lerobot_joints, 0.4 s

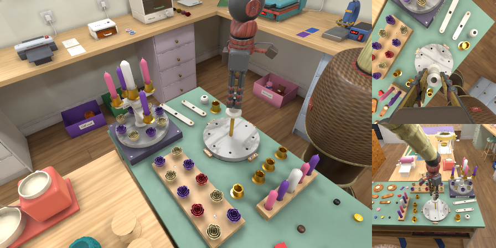R joints -28 13 26 100 0 40 28, 499 247 204, 0 0 -100, 0 -100 0, 34. Torso joints 276. Camera 468 812 639, 25 -67 -70, -96 -28 -7
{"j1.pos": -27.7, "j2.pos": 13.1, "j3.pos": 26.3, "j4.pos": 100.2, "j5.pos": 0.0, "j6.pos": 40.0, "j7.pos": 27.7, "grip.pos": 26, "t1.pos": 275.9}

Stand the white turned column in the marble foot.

{"j1.pos": -27.6, "j2.pos": 18.0, "j3.pos": 29.9, "j4.pos": 99.1, "j5.pos": 0.1, "j6.pos": 32.2, "j7.pos": 27.7, "grip.pos": 19, "t1.pos": 275.8}
